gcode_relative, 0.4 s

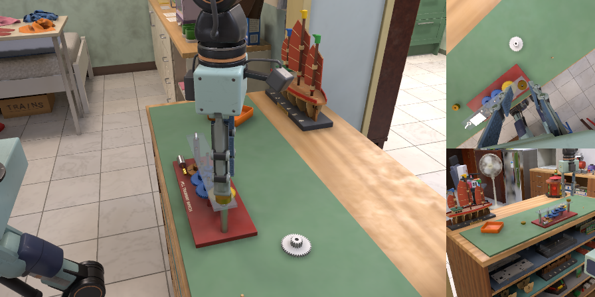R 495 -223 138, -1 0 -100, -40 -92 0, 42. Base. Camera 378 -682 465, 21 83 -51, 97 -26 -2

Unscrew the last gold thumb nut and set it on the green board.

G91 G1 X-1.4 Y-3.4 Z0.4 A0.4 B-0.1 C-4.4 S42.3
